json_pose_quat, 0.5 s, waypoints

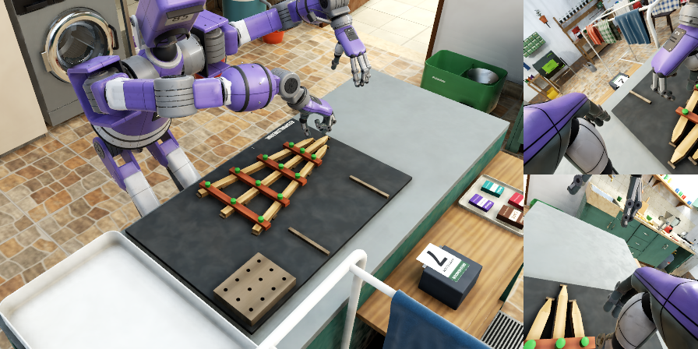R 509 202 137, 0 4 -100, 49 87 4, 30, tips 15 24 124, 24 69 125, 6 69 125, -10 40 66. L 472 387 229, 0 0 -100, -97 25 0, 96, tips 15 12 123, 21 -106 124, 4 -106 125, -13 -107 122. Base. Camera 1214 -783 1007, -52 55 -65, 73 68 0
{"right": {"position": [0.509, 0.202, 0.137], "rotation": [0.006, -0.253, -0.967, -0.021], "gripper": 0.030, "thumb": [0.015, 0.024, 0.124], "index": [0.024, 0.069, 0.125], "middle": [0.006, 0.069, 0.125], "ring": [-0.010, 0.040, 0.066]}, "left": {"position": [0.472, 0.387, 0.229], "rotation": [0.000, 0.613, -0.790, 0.000], "gripper": 0.096, "thumb": [0.015, 0.012, 0.123], "index": [0.021, -0.106, 0.124], "middle": [0.004, -0.106, 0.125], "ring": [-0.013, -0.107, 0.122]}, "base": [0.000, 0.000, 0.000]}

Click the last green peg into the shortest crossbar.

{"right": {"position": [0.509, 0.202, 0.151], "index": [0.024, 0.070, 0.125], "ring": [-0.010, 0.040, 0.065]}}
